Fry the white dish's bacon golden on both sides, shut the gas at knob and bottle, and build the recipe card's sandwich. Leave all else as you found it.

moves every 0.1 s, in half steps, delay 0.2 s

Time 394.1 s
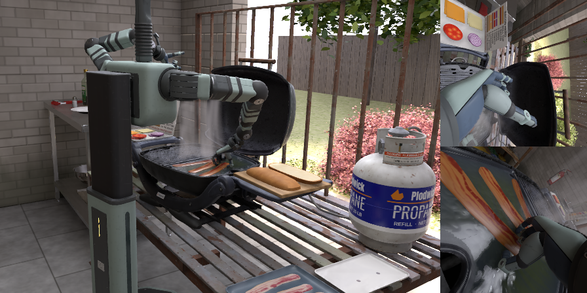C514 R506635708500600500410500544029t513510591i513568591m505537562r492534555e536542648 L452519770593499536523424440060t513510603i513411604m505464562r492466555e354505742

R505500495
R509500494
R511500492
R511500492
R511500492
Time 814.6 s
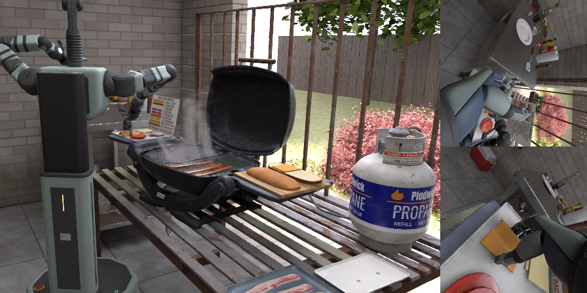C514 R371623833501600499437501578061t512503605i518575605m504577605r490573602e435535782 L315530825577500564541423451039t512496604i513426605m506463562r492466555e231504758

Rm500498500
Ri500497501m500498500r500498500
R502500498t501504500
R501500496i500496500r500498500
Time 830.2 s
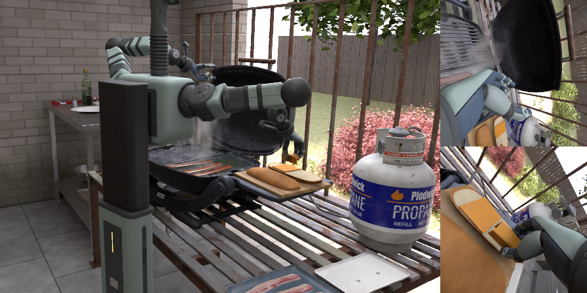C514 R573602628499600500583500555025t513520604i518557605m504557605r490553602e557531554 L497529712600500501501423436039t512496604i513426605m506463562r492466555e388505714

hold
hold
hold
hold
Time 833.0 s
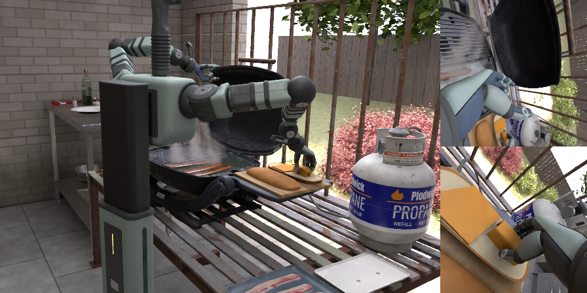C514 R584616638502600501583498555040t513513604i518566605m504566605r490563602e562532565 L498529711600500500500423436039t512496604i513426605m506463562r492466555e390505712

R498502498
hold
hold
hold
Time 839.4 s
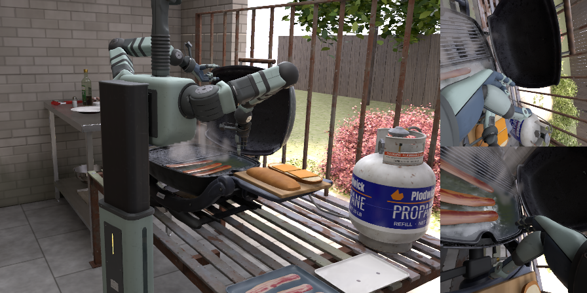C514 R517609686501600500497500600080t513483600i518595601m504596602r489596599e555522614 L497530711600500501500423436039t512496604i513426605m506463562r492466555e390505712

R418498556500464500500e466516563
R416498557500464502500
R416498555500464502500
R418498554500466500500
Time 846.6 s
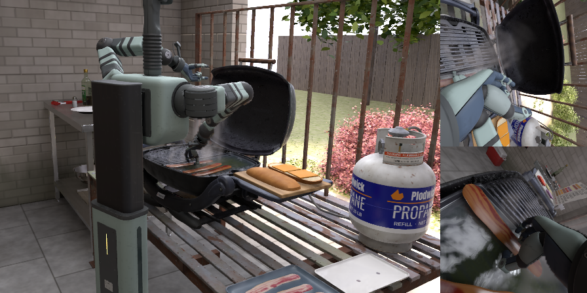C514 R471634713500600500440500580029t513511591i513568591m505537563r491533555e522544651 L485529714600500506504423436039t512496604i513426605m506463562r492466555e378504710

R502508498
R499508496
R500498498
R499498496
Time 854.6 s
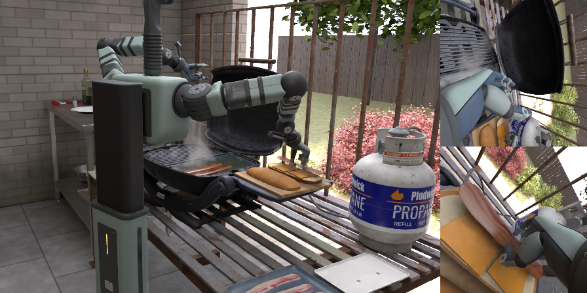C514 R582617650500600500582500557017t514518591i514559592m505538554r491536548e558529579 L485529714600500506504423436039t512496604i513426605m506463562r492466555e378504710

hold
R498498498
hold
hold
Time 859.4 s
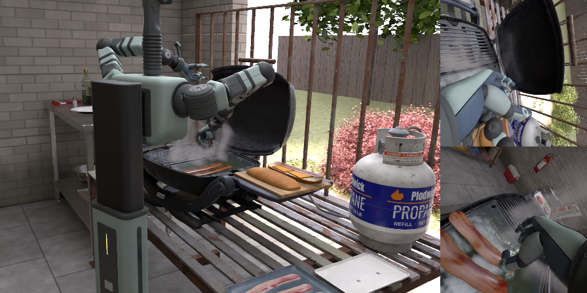C514 R486609697500600500422500563028t513511591i513568592m505536562r491533555e539524633 L485529715600500506504423436039t512496604i513426605m506463562r492466555e378504710

hold
hold
R500500498
hold
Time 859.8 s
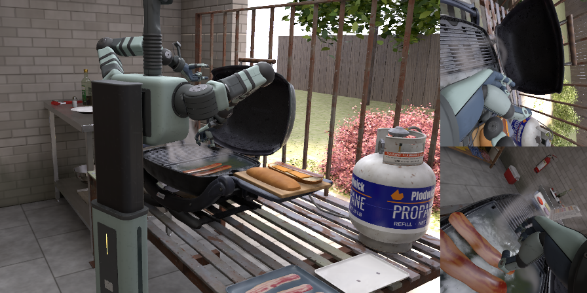C514 R486609697499600500423500563028t513511591i513568592m505536562r491533555e539524633 L485529714600500506504423436039t512496604i513426605m506463562r492466555e378504710

R501500496
hold
hold
hold
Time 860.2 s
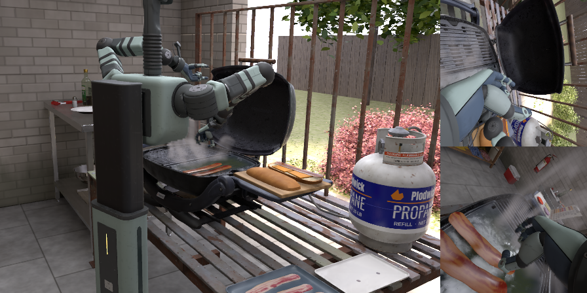C514 R486609697499600500423500564028t513511591i513568592m505536562r491533555e539524633 L485529714600500506504423436039t512496604i513426605m506463562r492466555e378504710

hold
hold
hold
hold
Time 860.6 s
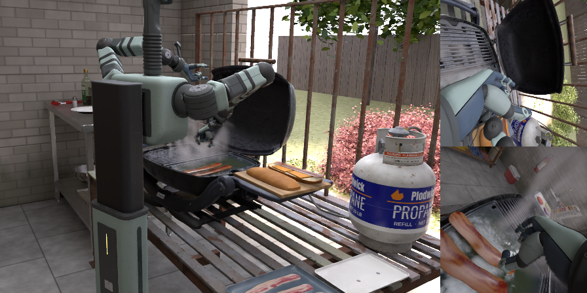C514 R486609697499600500423500564028t513511591i513568592m505536562r491533555e539524633 L485529714600500506504423436039t512496604i513426605m506463562r492466555e378504710

hold
hold
R501498496
hold
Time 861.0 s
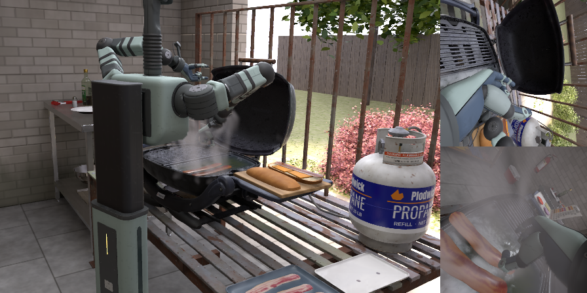C514 R486609697499600500423500564028t513511591i513568592m505536562r491533555e539524633 L485529714600500506504423436039t512496604i513426605m506463562r492466555e378504710

hold
hold
R502514498t500497501i500503501
R501532496502498500500
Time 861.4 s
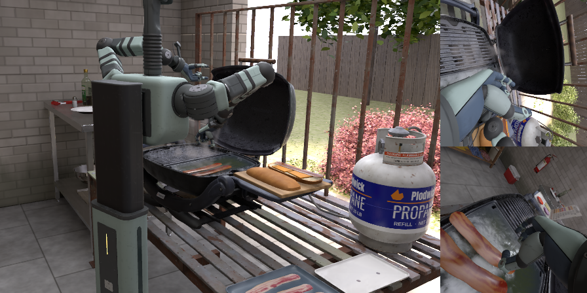C514 R486609696499600500423500564028t513511591i513568592m505536562r491533555e540524633 L485529714600500506504423436039t512496604i513426605m506463562r492466555e378504710

R503546495i500502501e505536507
R503552495500498498500e502544512
R503546495e500534510
R501532496
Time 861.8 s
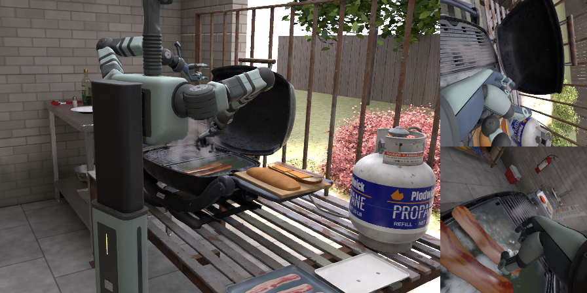C514 R487618696500600500422500563033t513508592i513571593m505536562r491533555e540531635 L485529714600500506504423436039t512496604i513426605m506463562r492466555e378505710

R501516496
hold
hold
hold
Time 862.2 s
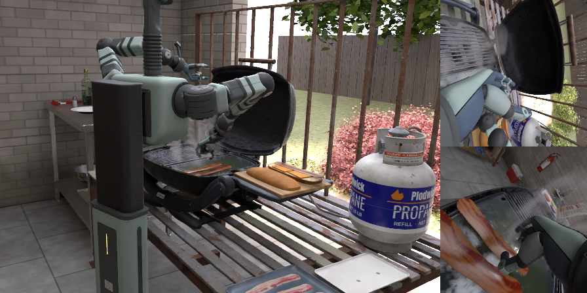C514 R487623696500600500422500562033t513508592i513571593m505536562r491533555e540533636 L485529714600500506504423436039t512496604i513426605m506463562r492466555e378505710

hold
hold
R499500496
hold
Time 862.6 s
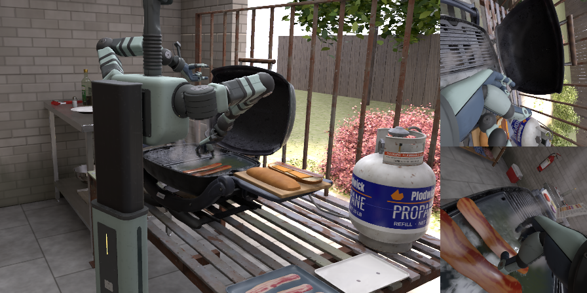C514 R487623696500600500422500562033t513508592i513571593m505536562r491533555e540533636 L485529714600500506504423436039t512496604i513426605m506463562r492466555e378505710

hold
R500498498
R500500498i500499499
R500514498
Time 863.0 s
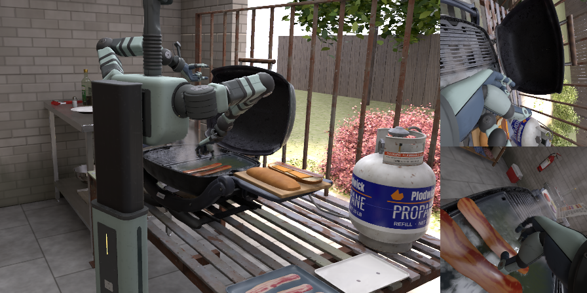C514 R487623696500600500422500562033t513508592i513571593m505536562r491533555e540533636 L485529714600500506504423436039t512496604i513426605m506463562r492466555e378505710

R499530496502502502500
R497538496
R499538496500502500500
R500530498
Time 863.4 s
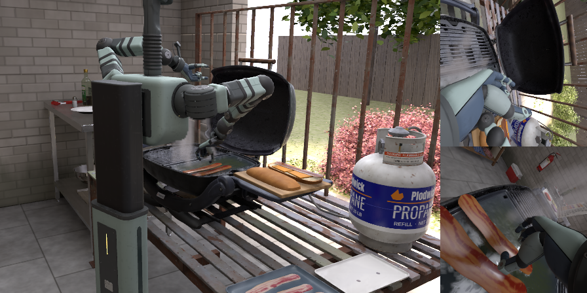C514 R487628696500600501422499563032t513508592i513570592m505536562r491533555e540538636 L485529714600500506504423436039t512496604i513426605m506463562r492466555e378505710

R500522498
hold
hold
hold
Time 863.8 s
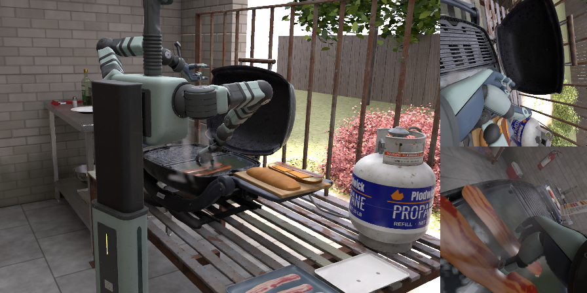C514 R487634696500600500423500563032t513508592i513570592m505536562r491533555e539541638 L485529714600500506504423436039t512496604i513426605m506463562r492466555e378505710

hold
R500502498
R500506498
R500508498
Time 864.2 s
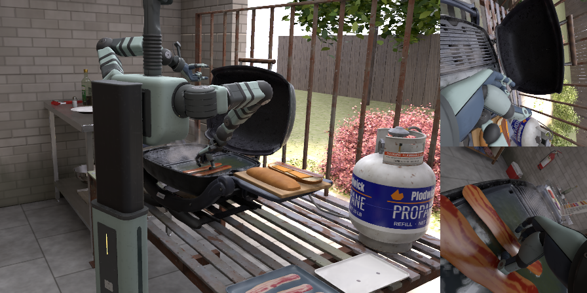C514 R487634696500600500423500563032t513508592i513570592m505536562r491533555e539541638 L485529714600500506504423436039t512496604i513426605m506463562r492466555e378505710

R501498496
hold
hold
hold
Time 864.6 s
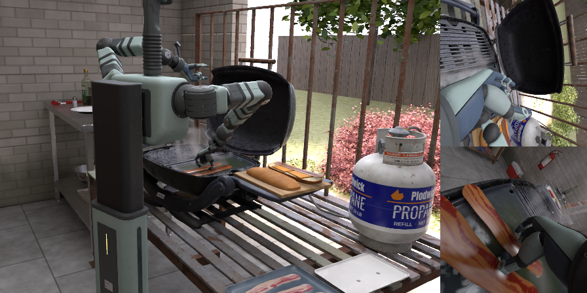C514 R487634696500600500423500563032t513508592i513570592m505536562r491533555e539541638 L485529714600500506504423436039t512496604i513426605m506463562r492466555e378505710

R500498498
Rt500501499
hold
R500500498
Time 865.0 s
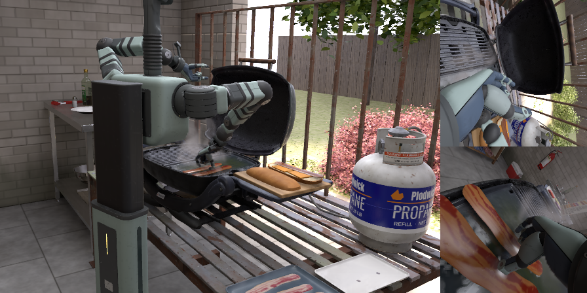C514 R487634696500600500423500563032t513509591i513570592m505536562r491533555e539541638 L485529714600500506504423436039t512496604i513426605m506463562r492466555e378505710

hold
R501502496t500499500
hold
hold
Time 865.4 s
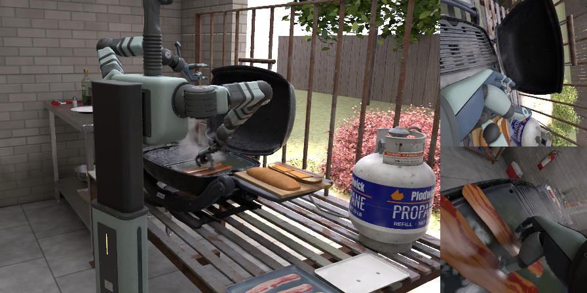C514 R487634696500600500423500563031t513509591i513570592m505536562r491533555e539541638 L485529714600500506504423436039t512496604i513426605m506463562r492466555e378505710

R500500498
Rt499500501
hold
R502502498
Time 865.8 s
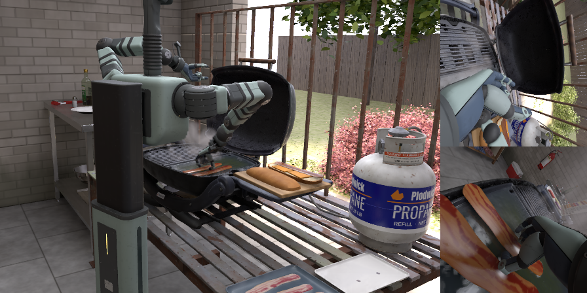C514 R487634696500600500423500563032t513508591i513570592m505536562r491533555e539541638 L485529714600500506504423436039t512496604i513426605m506463562r492466555e378505710

hold
hold
R502498498t500501499
R501496496t501504499i501496500
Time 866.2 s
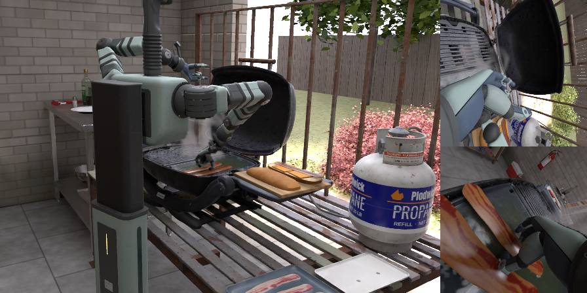C514 R487634696500600500423500563031t512509592i513570592m505536562r491533555e539541638 L485529714600500506503423436039t512496604i513426605m506463562r492466555e378505710

hold
Rt501504500
Rt500505500i500495500
Rt500504500i500495500
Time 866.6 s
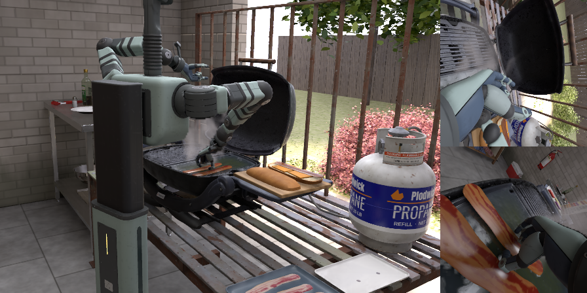C514 R487634696500600500423500563026t513512591i514566592m505536562r491533555e539541638 L485529714600500506504423436039t512496604i513426605m506463562r492466555e378505710

Ri500495500
Rt500499500
Rt500500499i500497499m500500499
Rt500502499i501496498m500500497r500500498
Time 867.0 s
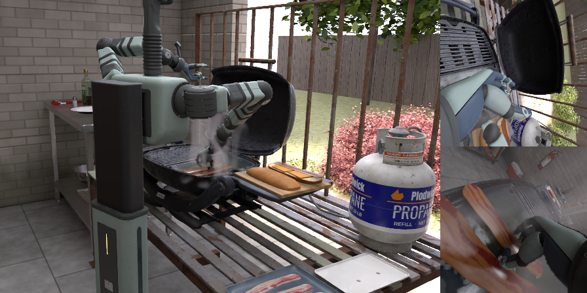C514 R487634696500600500423500563022t513515591i513562592m505536562r491533555e539541638 L485529714600500506504423436039t512496604i513426605m506463562r492466555e378505710

Rt500503499
Rt501505499i501496499m500500497r500500497
R500500498t500504499m500500497
R500498498t500504499i500495499r500500498
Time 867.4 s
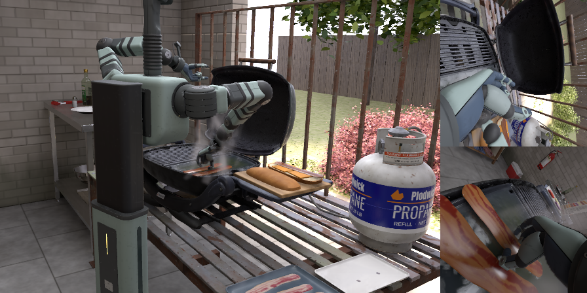C514 R487634696500600500423500563021t513515591i514561591m505536560r491533553e539541638 L485529714600500506504423436039t512496604i513426605m506463562r492466555e378505710

R500492498m500500497r500500498
R500486498
R500482498t500503500i500497500m500500498r500501498
R499482496t501499501i500500501m500500505r500500504
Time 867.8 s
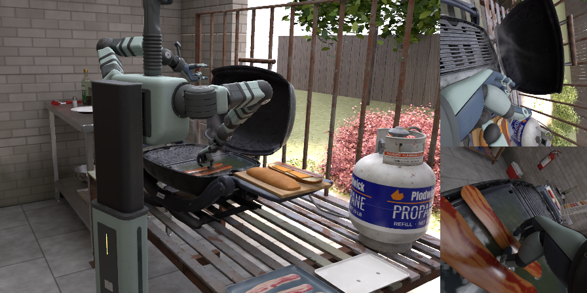C514 R487633696500600500423500563015t513519590i514557590m505537556r491533551e539540638 L485529714600500506504423436039t512496604i513426605m506463562r492466555e378505710

R499484496t501502501i500497501m500500507r500500505
Rt501504501i500496501m500500506
hold
Rt500505500i500495500
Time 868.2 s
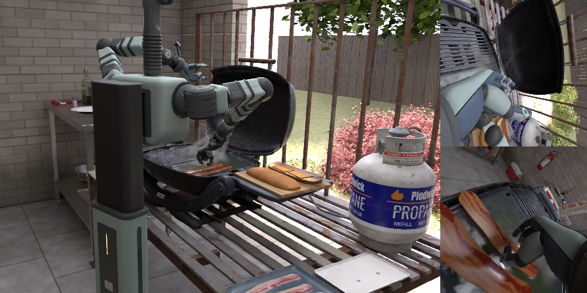C514 R487630696500600500423500563012t514521591i515554591m505536562r491534555e539538637 L485529714600500506504423436039t512496604i513426605m506463562r492466555e378505710

Rt500504500i501495500
Ri501495500
Rt500503500i501495500
Rt500503500i500495500
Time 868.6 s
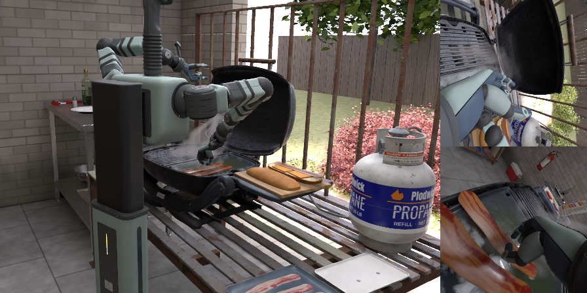C514 R487630696500600500423500563003t514526591i516548592m505536562r491534555e539538637 L485529714600500506504423436039t512496604i513426605m506463562r492466555e378505710

Rt500503500i500495500
Rt500504499
Rt500505499
hold
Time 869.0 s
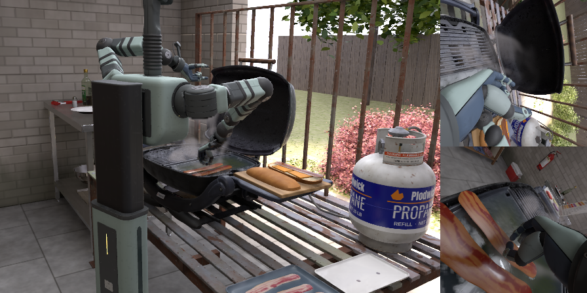C514 R487630696500600500423500563000t514530591i516543592m505536562r491534555e539538637 L485529714600500506504423436039t512496604i513426605m506463562r492466555e378505710

Rt500504500
Rt500504500i500499499
Rt500504500
Rt500500499i500498498
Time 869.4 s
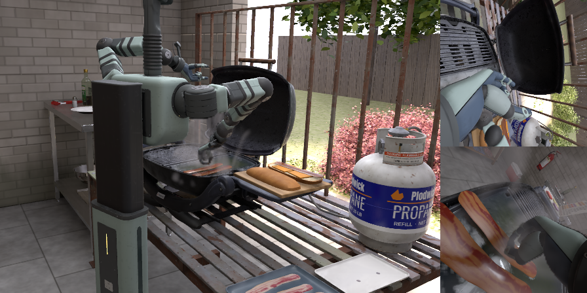C514 R487630696500600500423500563000t514533591i516543592m505536562r491534555e539538637 L485529714600500506504423436039t512496604i513426605m506463562r492466555e378505710

Rt501501499i501496498m500500498r500500498
hold
Rt500500499i500499499
R502498498500504500500t499492502i499510501
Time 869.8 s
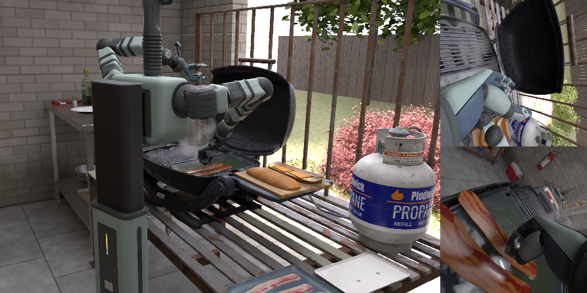C514 R487630696500600500423500563000t515533590i516542591m505536561r491534554e539538637 L485529714600500506504423436039t512496604i513426605m506463562r492466555e378505710

R504496499t498482502i497522501m500500502r500500501
Rt498479501i497525500r500500502
Rt498483500i498519499
R499500496t499490500
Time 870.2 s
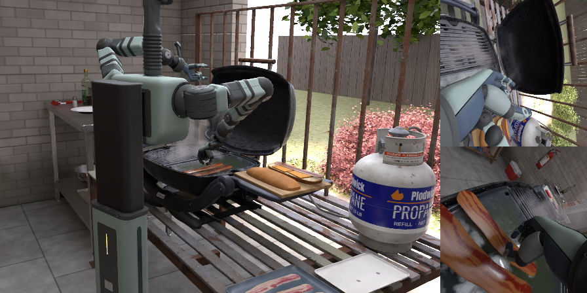C514 R487629696500600500424500565021t513516592i514564592m505536562r491534555e539538637 L485529714600500506504423436039t512496604i513426605m506463562r492466555e378505710

Rt499495499
hold
Rt500499499
hold
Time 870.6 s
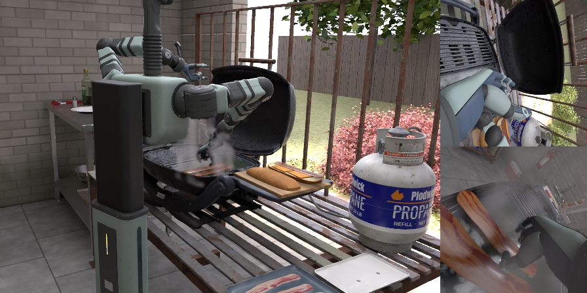C514 R487630696500600500424500565031t512509591i513570591m505536562r491534555e540538637 L485529714600500506504423436039t512496604i513426605m506463562r492466555e378505710

Rt501500500
hold
hold
R500506498
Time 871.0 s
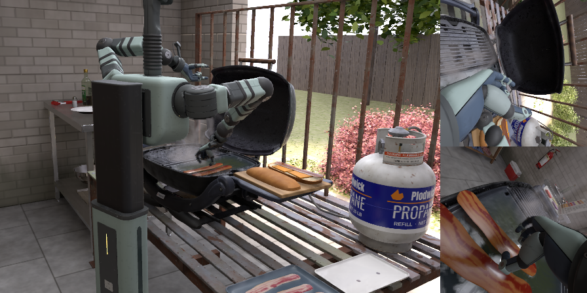C514 R487630696500600500424500565031t513509591i513570591m505536562r491534555e540538637 L485529714600500506504423436039t512496604i513426605m506463562r492466555e378505710

R500514498
R500518498500502500500
R502516498
hold
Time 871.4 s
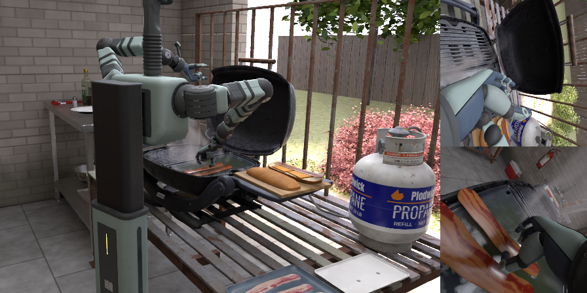C514 R487633696500600500424500565031t513509591i513570591m505536562r491534555e539540637 L485529714600500506504423436039t512496604i513426605m506463562r492466555e378505710

hold
hold
R500500498
R500504498
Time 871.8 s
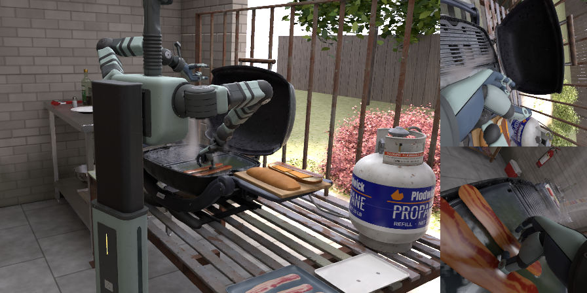C514 R487633696500600500424500565031t513509591i513570591m505536562r491534555e539540638 L485529714600500506504423436039t512496604i513426605m506463562r492466555e378505710

R500506498
R500506498
R500506498
R501498496
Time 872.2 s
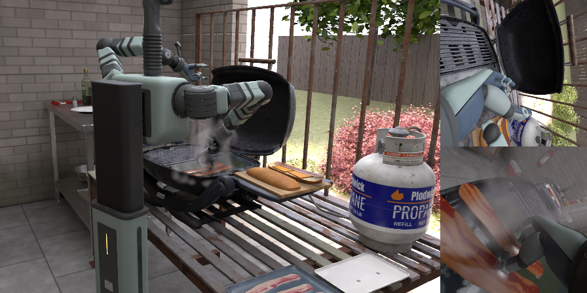C514 R487634696500600500424500565031t513509591i513570591m505536562r491534555e539541638 L485529714600500506503423436039t512496604i513426605m506463562r492466555e378505710

hold
hold
hold
R500498498
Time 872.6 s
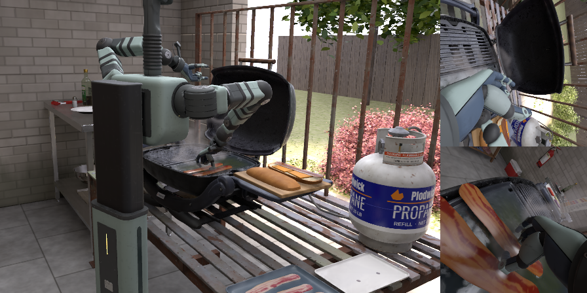C514 R487634696500600500424500565031t513509591i513570591m505536562r491534555e539541638 L485529714600500506504423436039t512496604i513426605m506463562r492466555e378505710

hold
hold
R498500500
R496502501
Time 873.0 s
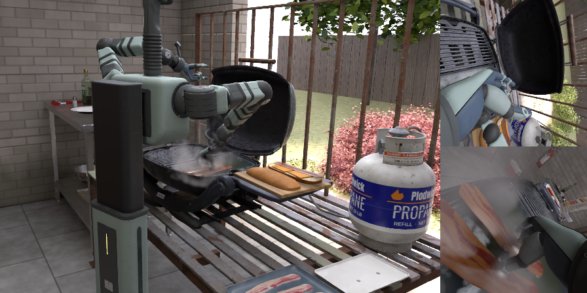C514 R487634696500600500424500565031t513509591i513570591m505536562r491534555e539541638 L485529714600500506504423436039t512496604i513426605m506463562r492466555e378505710

R496502501
R496500501
R496500501
R498502498
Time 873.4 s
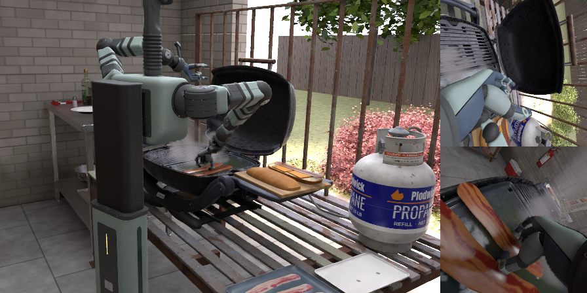C514 R486635697500600500424500565031t513509591i513570591m505536562r491534555e538541639 L485529714600500506504423436039t512496604i513426605m506463562r492466555e378505710

hold
hold
hold
R500500498
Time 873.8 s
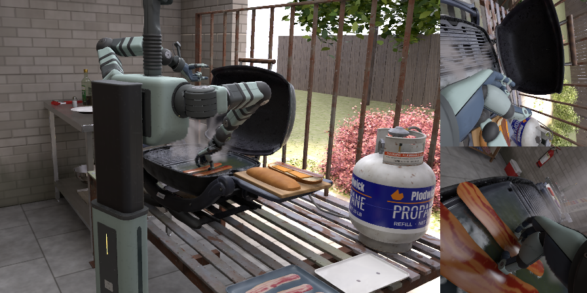C514 R486635697500600500424500565031t513509591i513570591m505536562r491534555e538542639 L485529714600500506504423436039t512496604i513426605m506463562r492466555e378505710

R498500498
R496502501
R496500501
R496500501
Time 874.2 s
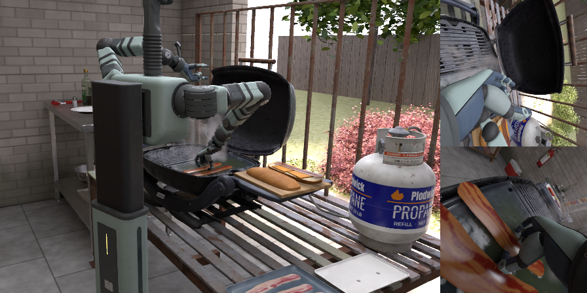C514 R486635697500600500424500565031t513509591i513570591m505536562r491534555e537542639 L485529714600500506504423436039t512496604i513426605m506463562r492466555e378505710

Rt500500499
hold
hold
R502498498t500502500i500497500
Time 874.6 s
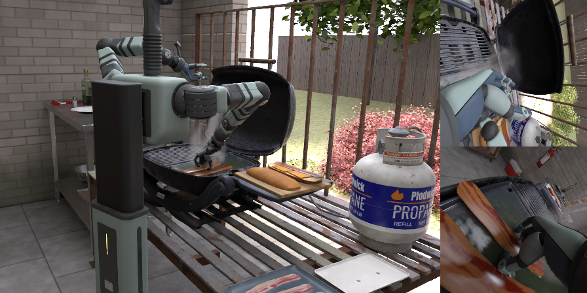C514 R485635698500600500424500565031t513509591i513570591m505536562r491534555e537542640 L485529714600500506504423436039t512496604i513426605m506463562r492466555e378505710

R502496498t500505500i500495500
hold
Rt501506500i501495500
Ri501495500
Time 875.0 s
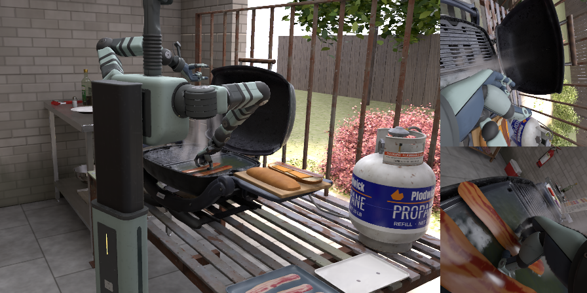C514 R485635698500600500424500565025t513513591i513566591m505536562r491534555e537542640 L485529714600500506504423436039t512496604i513426605m506463562r492466555e378505710

Rt500499500i500499500
Rt500501499i500498499m500500499r500500499
Rt500502499i500497499m500500497r500500497
Rt500504499i500496499
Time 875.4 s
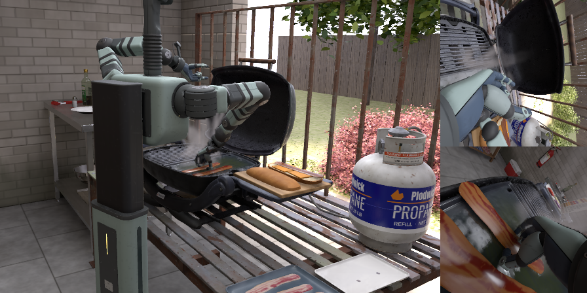C514 R485635698500600500424500565023t513514591i514564591m505536562r491534555e537542640 L485529714600500506504423436039t512496604i513426605m506463562r492466555e378505710

Rt500504499m500500497
Ri500496499m500500497r500500498
Rr500500498
Rt501504500m500500497r500500498
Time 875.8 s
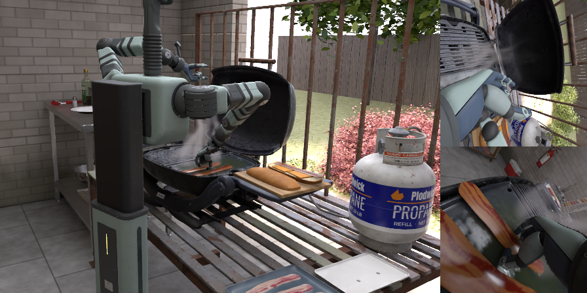C514 R485635698500600500424500565022t513515590i514563591m505536558r491534552e537542640 L485529714600500506504423436039t512496604i513426605m506463562r492466555e378505710

R499498496r500500498
R499492496i501496500m500500498r500501498
R500484498
R500482498t500504499i500496499m500501499
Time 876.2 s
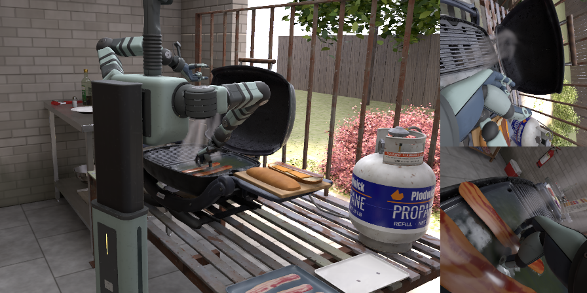C514 R485635698500600500424500565020t514516591i514562591m505536556r491534550e537541639 L485529714600500506504423436039t512496604i513426605m506463562r492466555e378505710

R500482498i500496499m500501499r500501499
R501482496
R501482496t500504499i501495499
R500488498
